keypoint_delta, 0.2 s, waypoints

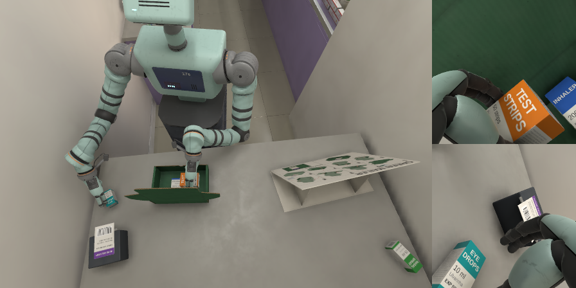R -516 828 168, -24 96 -13, 46 0 -89, 67, tips 13 -1 105, 18 79 106, 3 79 106. L -139 801 219, -12 99 -12, -2 12 99, 51, tips 12 -6 105, 18 -70 105, 3 -70 105. Base. Camera 1713, -3 90 43, 100 4 0

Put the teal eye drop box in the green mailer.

R499504501492500508511500487t500490499i500510499m500511500 L504522500502499485500502515t501488499i500507499m500503500 B500500500
